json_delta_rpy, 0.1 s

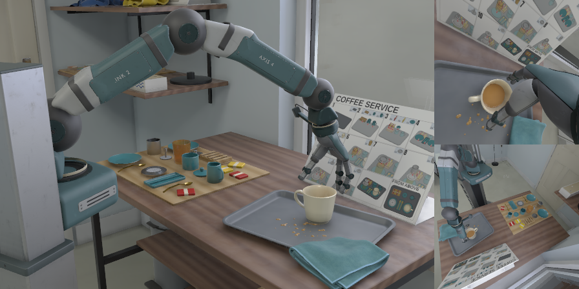R 518 -440 113, -27 27 -93, 65 -66 -38, 96, tips 15 -12 123, 21 106 124, 4 106 125. Base. Camera -651 -814 586, 83 48 -29, 50 -87 -2

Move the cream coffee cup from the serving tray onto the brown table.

{"arm": {"position": {"x": -0.5, "y": 2.0, "z": -9.5}}}
